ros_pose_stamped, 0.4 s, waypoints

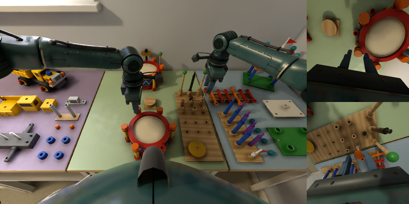R 577 -249 128, -2 0 -100, 100 -8 -2, 40. L 463 65 126, 0 0 -100, -100 5 0, 36. Base. Head 0 48. Camera 108 0 547, 67 0 -74, 0 -100 0
right_pose: {position: {x: 0.5769, y: -0.2495, z: 0.1276}, orientation: {x: -0.736, y: -0.677, z: 0.008, w: 0.005}}
right_gripper: {position: 0.0399}
left_pose: {position: {x: 0.4626, y: 0.0653, z: 0.1264}, orientation: {x: 0.690, y: -0.723, z: 0.001, w: 0.001}}
left_gripper: {position: 0.0363}
base: {forward: 0.0000, left: 0.0000, turn_left: 0.000}
head: {pan: 0.000, tilt: 0.838}

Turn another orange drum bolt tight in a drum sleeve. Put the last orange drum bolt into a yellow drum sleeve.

right_pose: {position: {x: 0.5778, y: -0.2493, z: 0.1143}, orientation: {x: -0.736, y: -0.677, z: 0.009, w: 0.006}}
left_pose: {position: {x: 0.4630, y: 0.0650, z: 0.1142}, orientation: {x: 0.737, y: -0.676, z: 0.000, w: 0.002}}
